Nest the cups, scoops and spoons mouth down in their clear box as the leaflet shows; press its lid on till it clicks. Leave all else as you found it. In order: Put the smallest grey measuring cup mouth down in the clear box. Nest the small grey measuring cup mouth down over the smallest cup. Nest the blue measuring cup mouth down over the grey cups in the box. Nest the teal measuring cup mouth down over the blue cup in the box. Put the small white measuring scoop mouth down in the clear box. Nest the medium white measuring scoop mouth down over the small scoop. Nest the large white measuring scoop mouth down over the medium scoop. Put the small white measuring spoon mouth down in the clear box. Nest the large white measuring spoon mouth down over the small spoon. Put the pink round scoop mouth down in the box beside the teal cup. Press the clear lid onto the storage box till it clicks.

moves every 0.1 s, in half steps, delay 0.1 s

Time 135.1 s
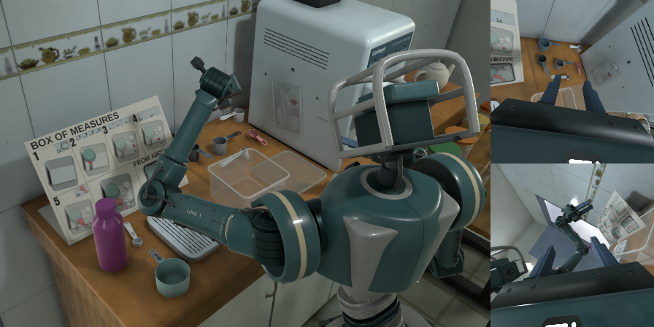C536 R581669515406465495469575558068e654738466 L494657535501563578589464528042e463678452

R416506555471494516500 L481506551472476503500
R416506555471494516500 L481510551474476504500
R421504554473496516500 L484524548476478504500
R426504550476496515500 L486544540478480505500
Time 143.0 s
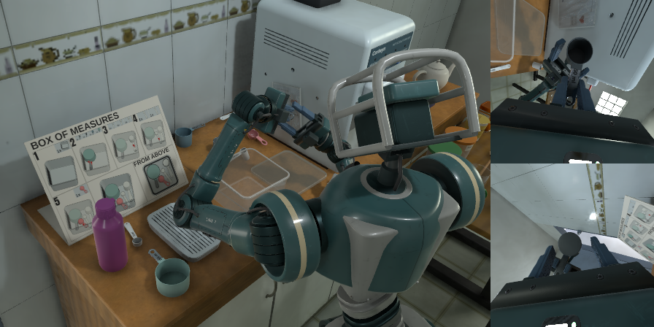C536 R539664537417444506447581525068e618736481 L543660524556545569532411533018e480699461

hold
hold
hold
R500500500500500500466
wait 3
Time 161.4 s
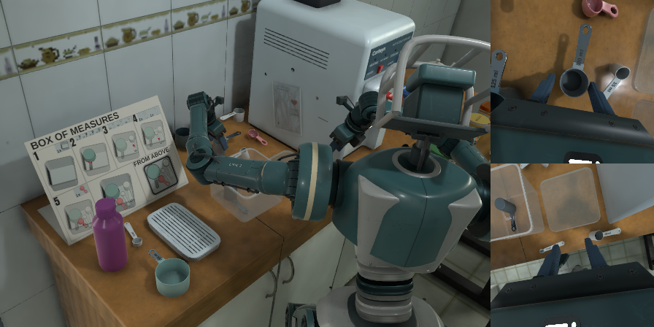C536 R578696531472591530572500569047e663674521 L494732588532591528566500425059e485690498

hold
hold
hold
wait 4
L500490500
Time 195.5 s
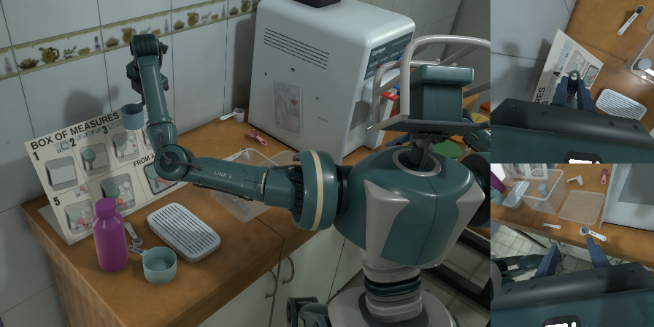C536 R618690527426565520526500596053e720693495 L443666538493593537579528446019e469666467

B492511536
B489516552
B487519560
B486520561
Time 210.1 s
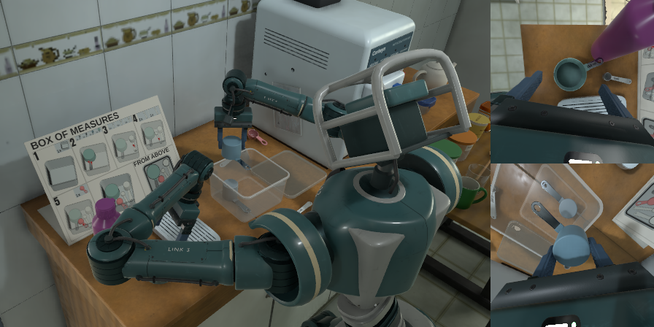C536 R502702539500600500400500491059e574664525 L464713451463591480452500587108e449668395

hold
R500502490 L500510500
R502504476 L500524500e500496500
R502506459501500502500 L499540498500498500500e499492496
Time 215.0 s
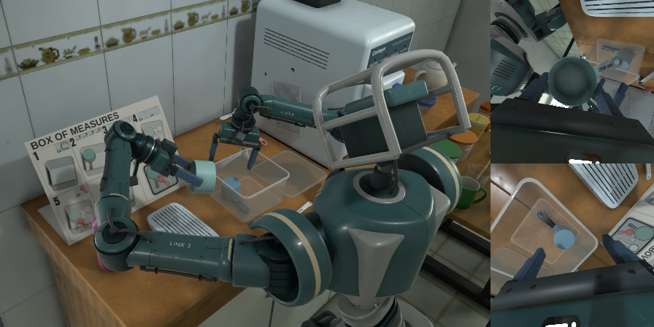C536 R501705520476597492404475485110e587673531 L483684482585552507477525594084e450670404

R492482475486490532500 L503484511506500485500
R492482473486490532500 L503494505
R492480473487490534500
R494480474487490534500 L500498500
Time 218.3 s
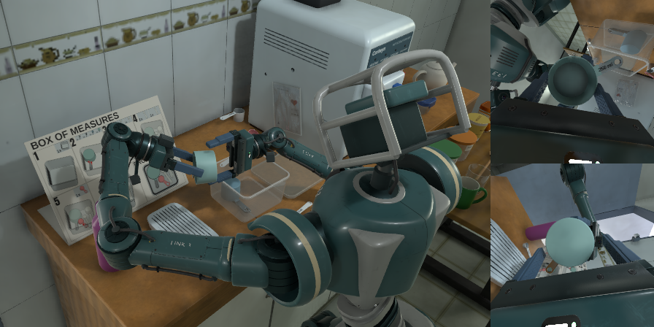C536 R486679485420501440500400498110e597713518 L484680484591541508480524595084e450672407

hold
hold
R500500500
R500500500500500500466
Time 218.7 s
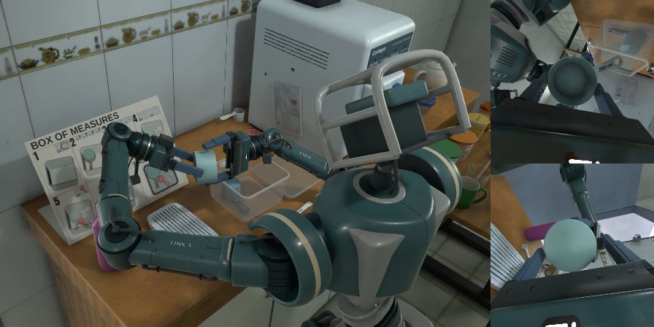C536 R485679484420501441500400498110e596713518 L484680484591541508480524595084e450672407

hold
R500500500
hold
hold
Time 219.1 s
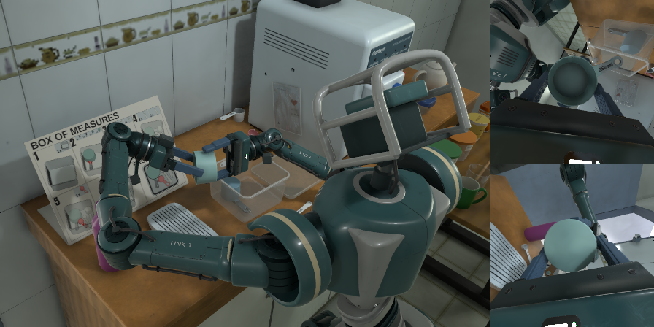C536 R485679484420501441500400498085e596713518 L484680484591541508480524595084e450672407

hold
hold
R500498500500500502492
L500502500500500500524
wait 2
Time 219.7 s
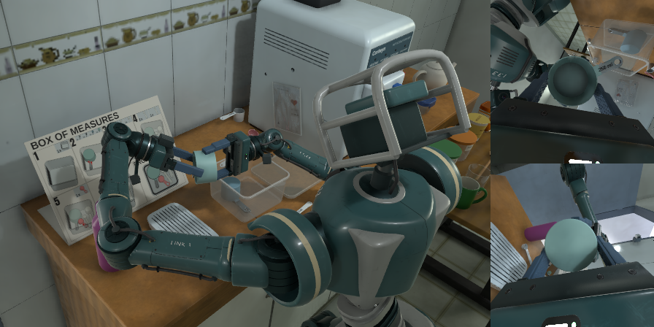C536 R485679484420501441501400498083e596713518 L484680484591541508480524595089e450672407

hold
hold
hold
R501500502 L496498499
R507500506499500498500 L488494499e500492502
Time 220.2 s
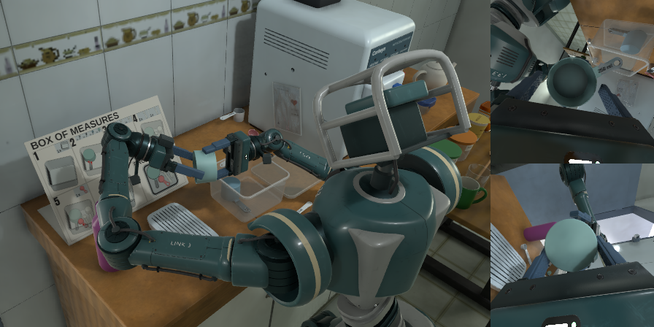C536 R485679484420500441501400498083e596713518 L484681484591541508480524595108e450672407

R513500514497504495500 L476486498e500488508
R520498519494508492500e525500508 L462482497e501486511
R519500523489514487500 L460482494e500484510
R517500525484520482500 L468486496
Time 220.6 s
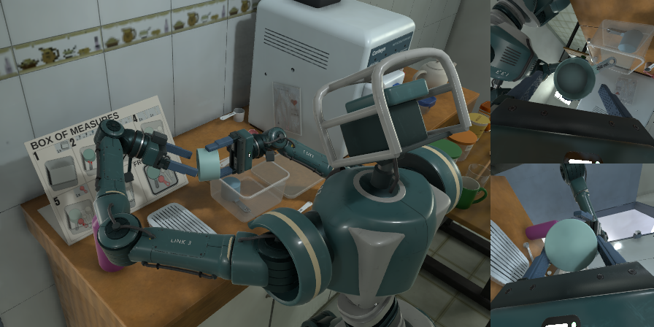C536 R488679487418502443498400500083e600713519 L479678484591541508480524595108e451670408

R515496524482522479500 L482490498
R515496524481522479500 L492496498
R515500524481522479500
R514498526481524479500
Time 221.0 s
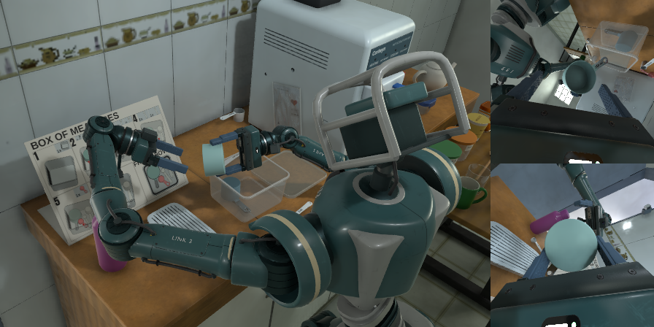C536 R492679493410509458482403517083e608709525 L474676483591541508480524595108e451668409

R517498525481524477500
R517500525481524477500
R517500525481524479500
R515500524479522478500
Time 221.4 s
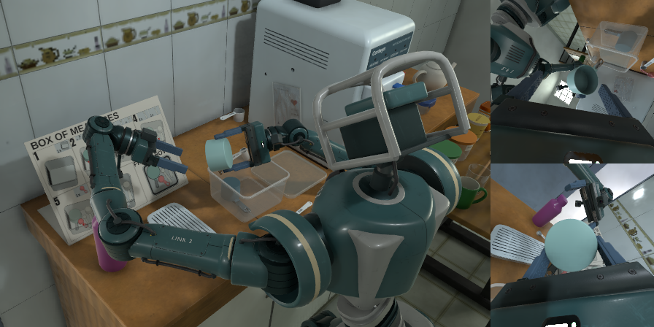C536 R495678498406519471472410532083e610707526 L474676483591541508480524595108e451668409

R517500525479522478500
R517500523481524477500
R517500523483524477500e491488502
R517500523482522479500
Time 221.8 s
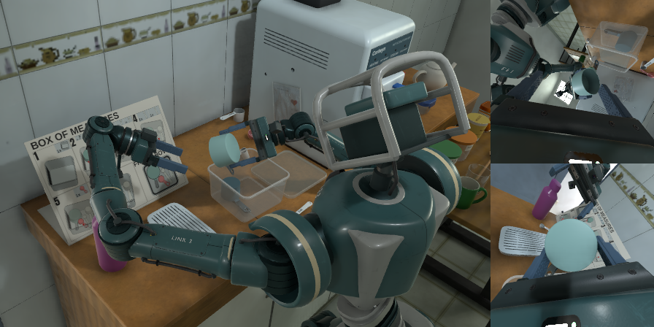C536 R499679504407533485465423553083e609704528 L474676483591541508480524595108e451668409

R519506521481522479500 L500500500
R519512521481524477500
R519518523481524477500
R519524523481522479500
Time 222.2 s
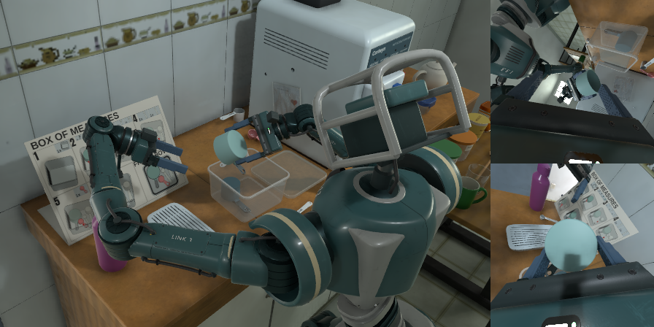C536 R502680508411545494464436568083e608702529 L474676483591541508480524595108e451668409

R519528523481522479500
R519528521481524477500
R520526519483524477500
R520526519482522479500
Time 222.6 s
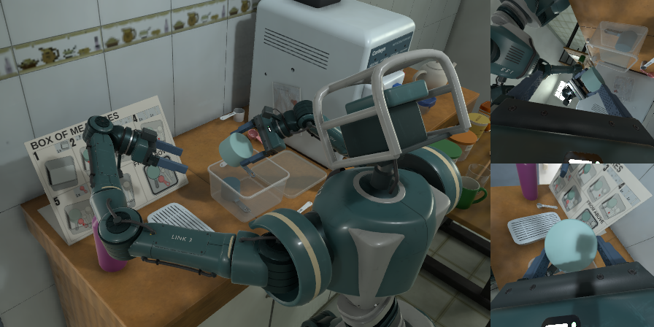C536 R507686513419559502468454582083e607700529 L474676483591541508480524595108e451668409

R522528520481522479500
R522528520481524477500
R520526519481522477500
R522526520481522477500
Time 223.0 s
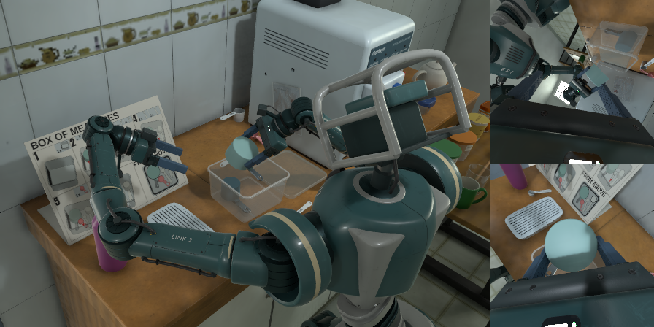C536 R511692518431572505477471593083e607698530 L474676483591541508480524595108e451668409

R522526520481524479500
R522526518482524479500
R520526517482522479500
R521524515482520479500
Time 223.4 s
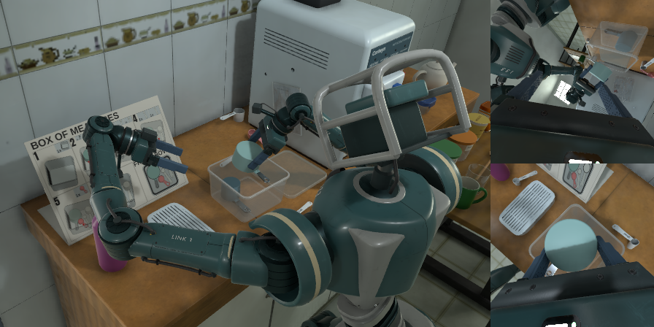C536 R516698522447584505492490599083e605697531 L474676483591541508480524595108e451668409

R517520515486518482500e499488506
R512512509491512487500e504484509
R507506506494506492500e504486507
hold
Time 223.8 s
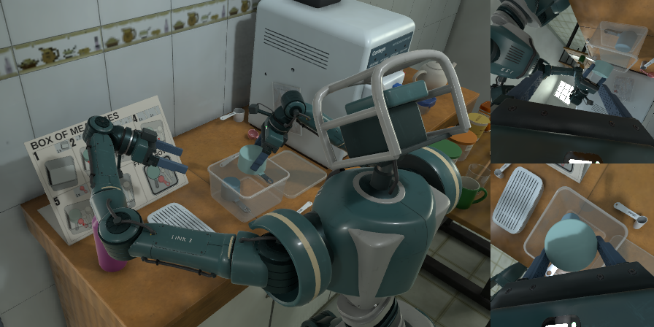C536 R519702525457590502502499600083e605695532 L474676483591541508480524595108e451668409

hold
hold
R489502501500502500500
R477504502
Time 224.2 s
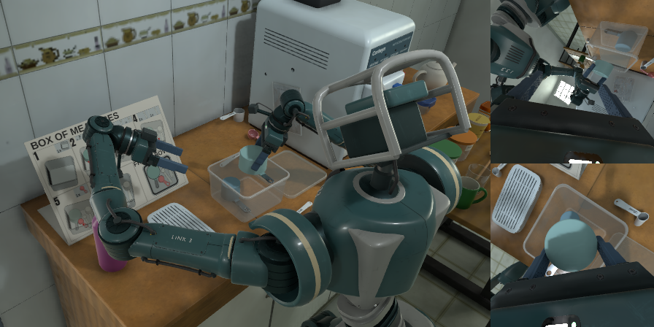C536 R519702525458591501503500600083e605694532 L474676483591541508480524595108e451668409

R458506502
R444508503498500500500
R444516503498502500500
R454526501
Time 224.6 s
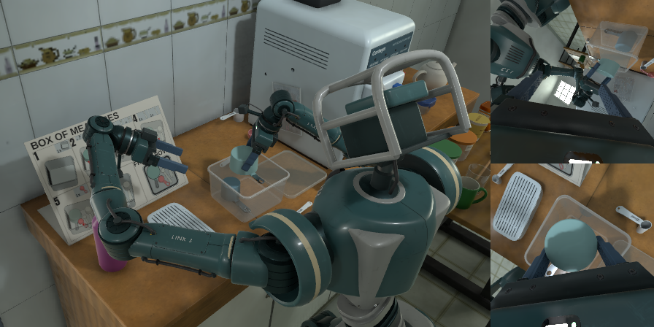C536 R510704526459591500504502600083e596692530 L474676483591541508480524595108e451668409

R471540501500502500500
R487552501
R496550501500500500500
R498540500
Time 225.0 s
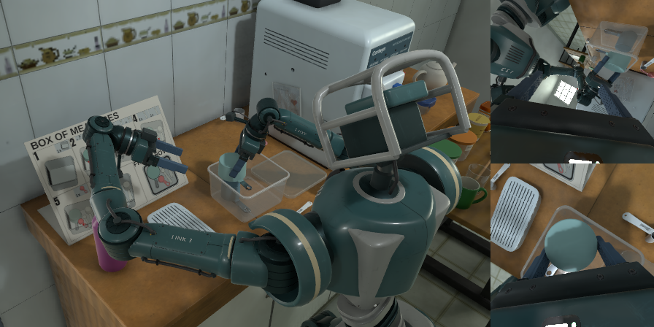C536 R504713526459591500505502600083e595696528 L474676483591541508480524595108e451668409

R500530500
R502524500
R502516500
R500510500
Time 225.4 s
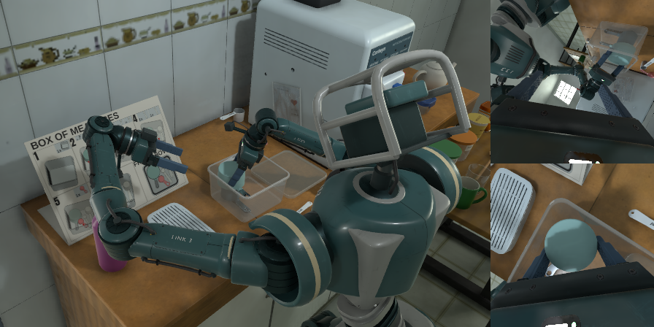C536 R504719526459591500505502600083e596698528 L474676483591541508480524595108e451668409

hold
hold
hold
R500506500
R500514500
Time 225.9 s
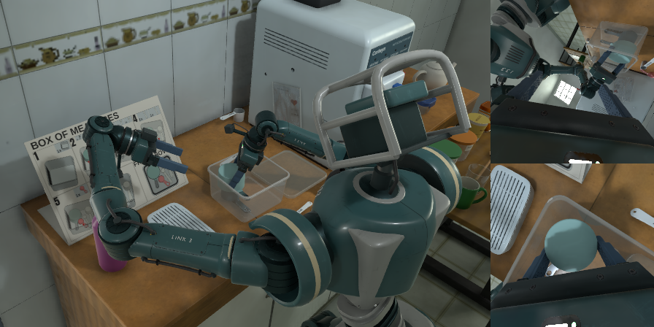C536 R504721526459591500505502600083e596699527 L474676483591541508480524595108e451668409

R500526500
R500532500
R500532500
R502526500
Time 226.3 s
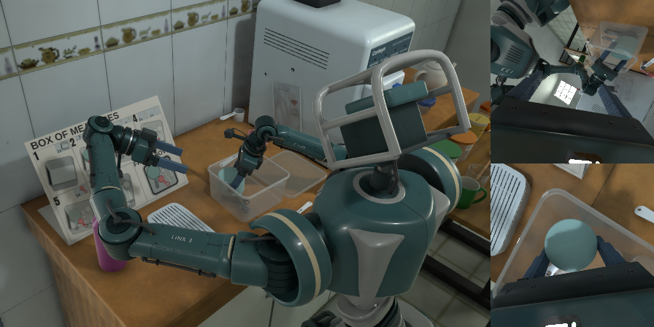C536 R504726526459591500505502600083e597701527 L474676483591541508480524595108e451668409

R500518500
R500510500
hold
R500500500500500500510
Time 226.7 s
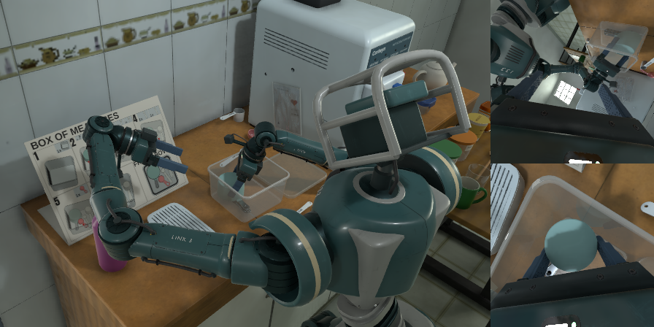C536 R504730526459591500505502600083e598703526 L474676483591541508480524595108e451668409

R500500500500500500506
hold
hold
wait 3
R500496500
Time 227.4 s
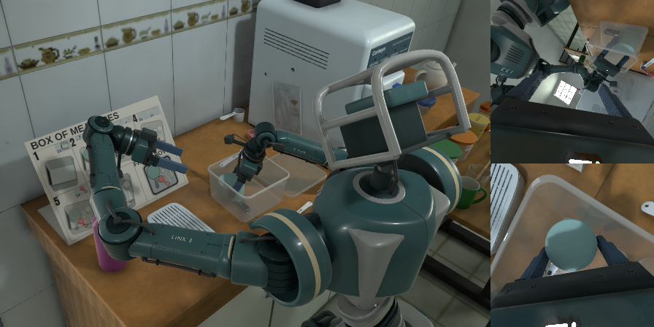C536 R504730526459591500505502600089e598703526 L474676483591541508480524595108e451668409

R500490500
R500480500
R500472500
R498458500
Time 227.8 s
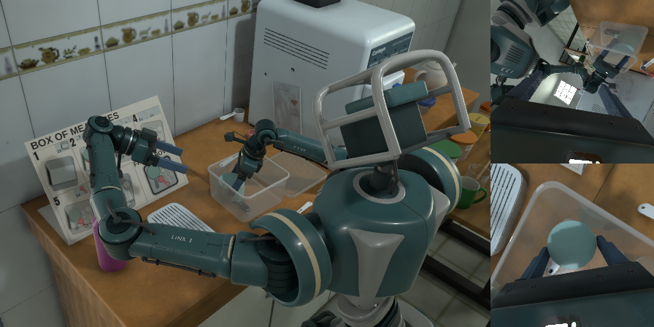C536 R504726526459591500505502600089e597701527 L474676483591541508480524595108e451668409

R498444500e484480504
R500434500
R500434500
R500450498
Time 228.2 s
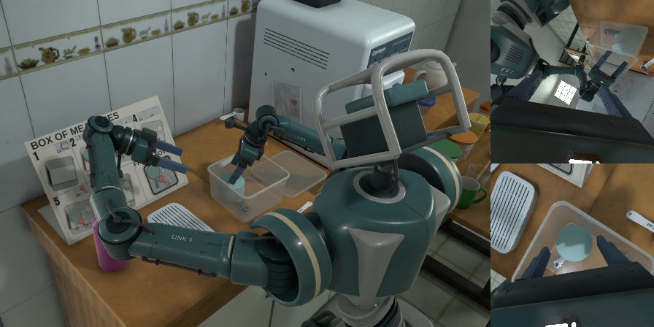C536 R504714526459591501505502600089e595697528 L474676483591541508480524595108e451668409

R500468500
R500484500
hold
hold
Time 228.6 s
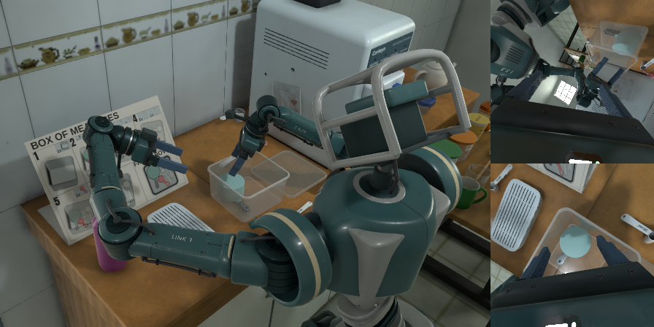C536 R504708526459591500505502600089e593693529 L474676483591541508480524595108e451668409

hold
R501490504 L505502505504498501460
R503482511500496500460 L510504511510496500460
R507476531500492500460 L517506516518494502460
R514476553500486500460 L521508522523490506460
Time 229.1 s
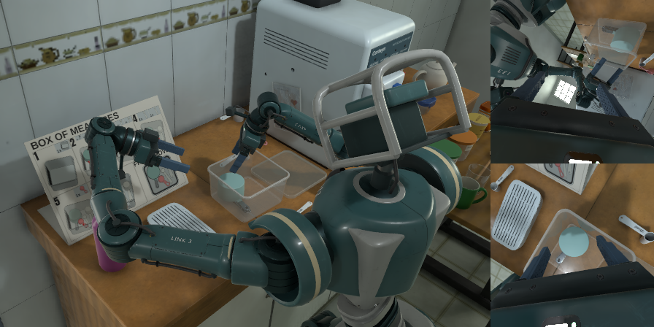C536 R505705529459591499502502600079e593691530 L476677486590541514477516596090e450669407

R520484569500482502460 L524508527527486507461
R522490576501480502466 L528510528530486505500
R518496562501484502500 L528510530532486506500
R510498542500490500500 L526510529530486505500
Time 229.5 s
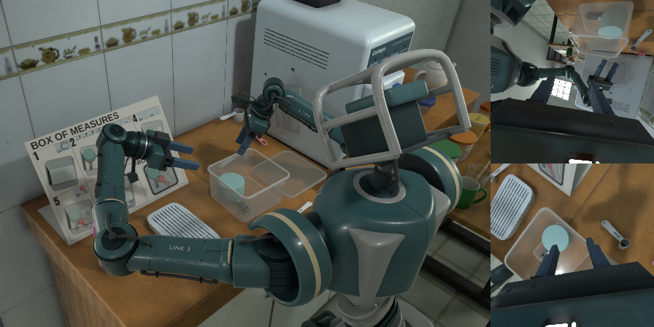C536 R508703543459591495490501599048e596687532 L482679491587540530469497595058e450672403

R505500520500494500500 L524510527528486505500
L523508524526488504500
L518506517520490503500
L512504511514494503500
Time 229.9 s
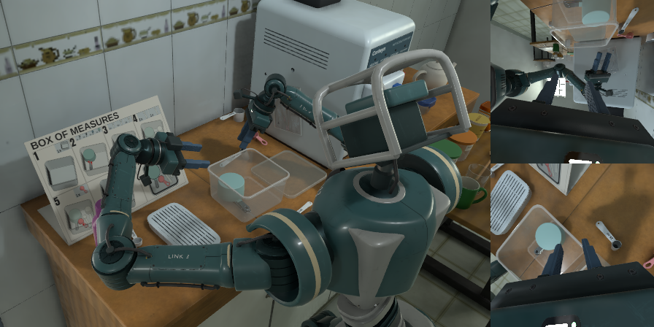C536 R509702546459591493486501599036e597686533 L487680496582536546461477589051e450676398

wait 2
L500500500
hold
B500499501
B500497510
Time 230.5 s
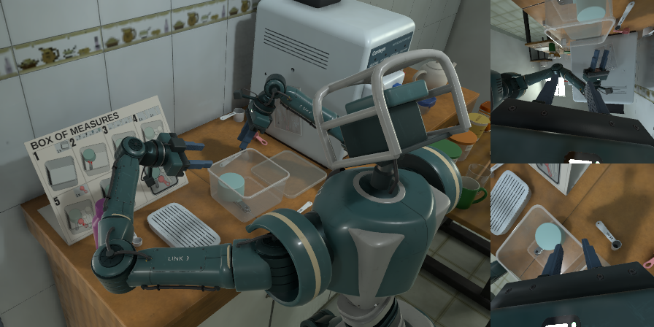C536 R509703546459591493486501599036e597686533 L488681497580534549459472587051e450677396

B501492526
B502489536
B501490534
B500494520
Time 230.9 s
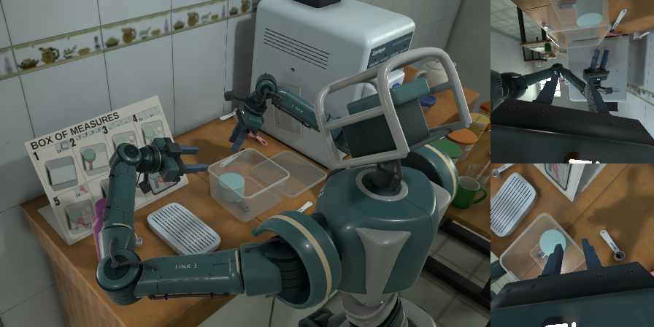C536 R501703542460591489477501597036e590686537 L484681492576534556452473583051e455677388

hold
hold
hold
hold
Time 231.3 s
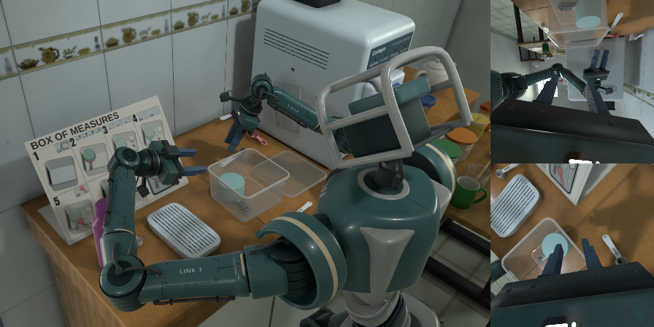C536 R500703542460591489476501597036e589686537 L484681491575534556451472583051e456677387

R503506511500496500500 L503502505504498501500
R505516528500494500500 L510502511512494503500
R508530549500488500500 L516506520519490507500
R513540565500482502500 L520508528525488508500
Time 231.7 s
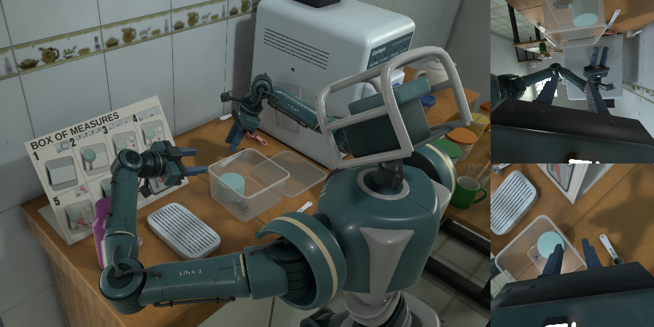C536 R501706547461591487471501596036e590686537 L486681493572531562448465578051e456679385

R514546576501480502500 L523508531531486510500
R515548582501480502500 L527508531533486510500
R514546578502480500500 L527508531533484510500
R513542571502482500500 L527508533533484510500
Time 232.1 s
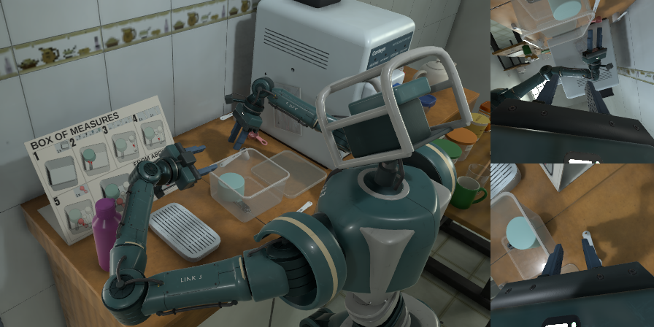C536 R504715563462591482458501591036e589685537 L491683499564521574444446564051e457683384

R510530552501486502500 L525508531533484510500
R506518534502492500500 L525506531533484508500e513538507
R502510517502496500500 L528506530533486508500e516544512
L528508530533486510500
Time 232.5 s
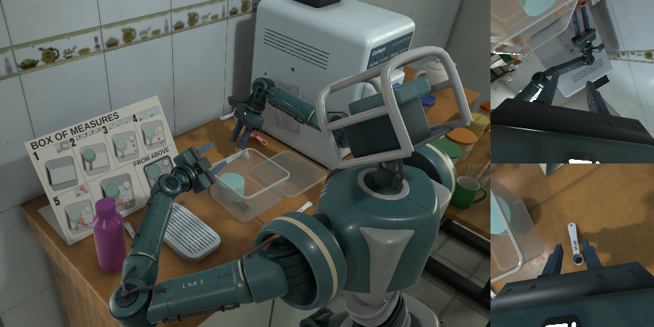C536 R505721573463591479450500587036e583680536 L496684506553505584442429541051e460692384

L528508530533484510500
L528508530533484510500
R500500500 L528508528533486510500
L527508525529488509500
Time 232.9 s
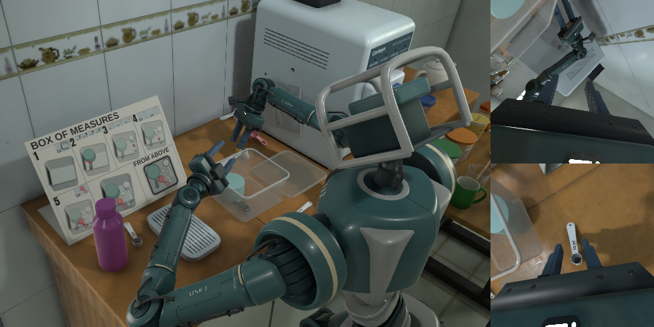C536 R505721573463591479450500586036e582680536 L503685512544486589445418514051e466705389

L518506517521490505500
L512502511514494503500
hold
hold
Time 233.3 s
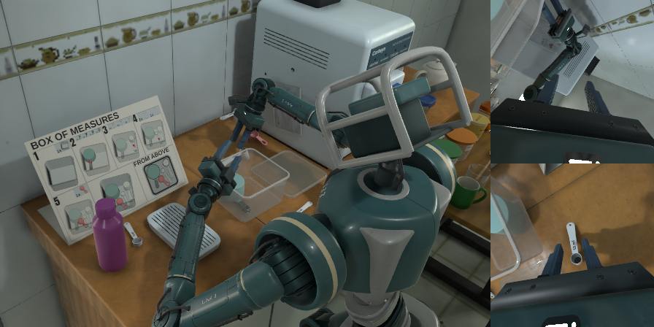C536 R505721573463591479450500586036e582680536 L506686516539475589448415499051e478720394

L500500500500500500500
hold
R500502500
R496512499
R493526496
R490544491
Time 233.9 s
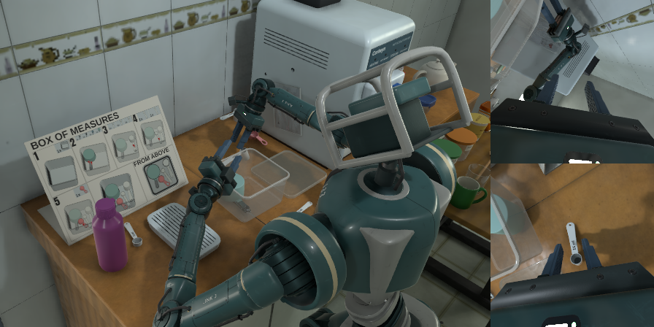C536 R505723573463591479450500586036e582681535 L506686516539475589448415499051e478720394

R486556490500498500500
R482554489
R482546489
R488532491
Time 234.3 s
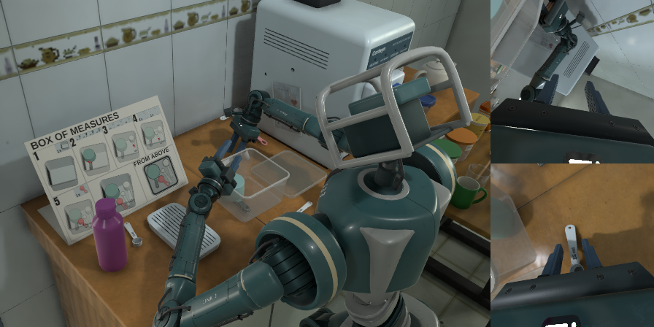C536 R502733571463590478449500586036e578683533 L506686516539475589448415499051e478719394

R493518494
R496506499
hold
hold
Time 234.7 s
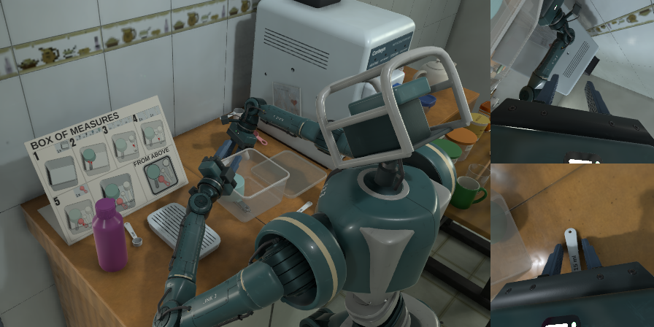C536 R500738569463590478449500586036e576684531 L506686516539475589448415499051e478719394

R500500500
hold
R500504500
R500506500
R500508500
R500508500
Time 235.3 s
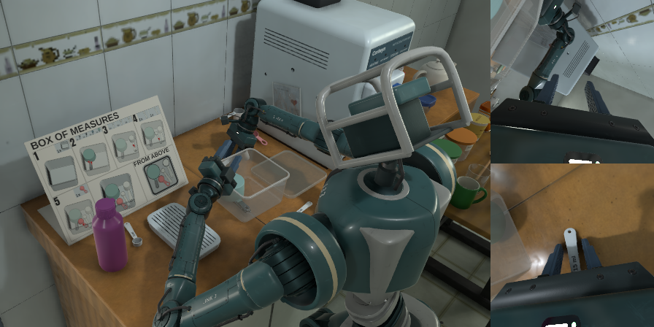C536 R500739569463590478449500586036e575684530 L506686516539475589448415499051e478720394

R500508500
R500500500
hold
hold
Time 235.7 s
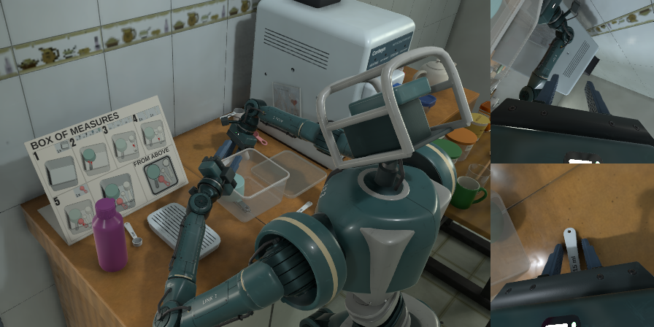C536 R500739569463590478449500586036e575684530 L506686516539475589448415499051e478720394

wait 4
R500498500500500500474
hold
hold
hold
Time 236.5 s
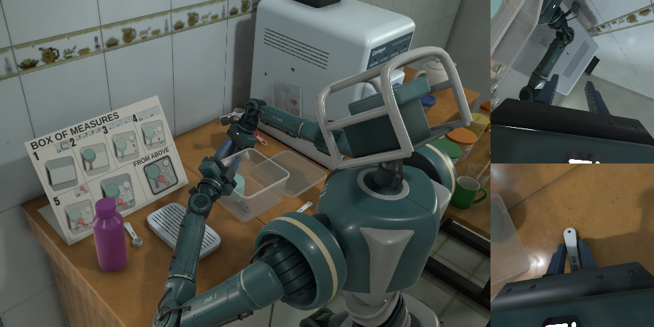C536 R500739569463590478449500586022e575684530 L506686516539475589448415499051e478720394

hold
hold
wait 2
R500490500
R500476500
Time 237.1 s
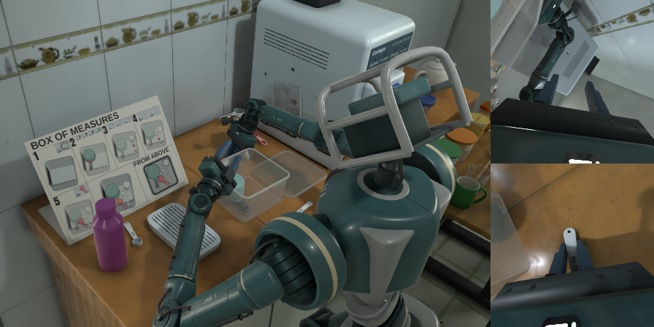C536 R500739569463590478449500586020e575684530 L506686516539475589448415499051e478719394

R499458498
R500442494497498503500
R499430485491496510500
R501422478487494517500
